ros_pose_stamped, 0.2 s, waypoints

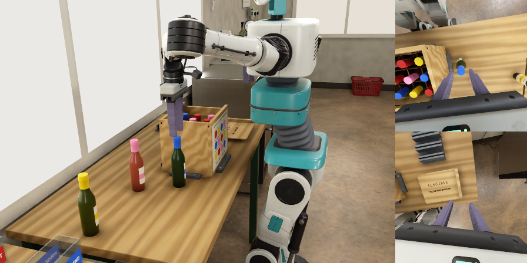R 267 -453 241, 0 0 -100, -26 -97 0, 50. L 348 256 209, 0 0 -100, -6 100 0, 49. Base. Camera -143 1309 614, 34 -88 -34, -93 -36 -3
right_pose: {position: {x: 0.2670, y: -0.4529, z: 0.2413}, orientation: {x: -0.992, y: 0.130, z: 0.000, w: 0.001}}
right_gripper: {position: 0.0497}
left_pose: {position: {x: 0.3475, y: 0.2556, z: 0.2092}, orientation: {x: -0.029, y: 1.000, z: 0.000, w: 0.001}}
left_gripper: {position: 0.0491}
base: {forward: 0.0000, left: 0.0000, turn_left: 0.000}

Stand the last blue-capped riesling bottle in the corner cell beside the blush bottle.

right_pose: {position: {x: 0.2671, y: -0.4529, z: 0.2414}, orientation: {x: -0.991, y: 0.130, z: 0.000, w: 0.001}}
left_pose: {position: {x: 0.3461, y: 0.2554, z: 0.1944}, orientation: {x: -0.028, y: 1.000, z: 0.000, w: 0.001}}
left_gripper: {position: 0.0478}
base: {forward: 0.0000, left: 0.0001, turn_left: 0.000}
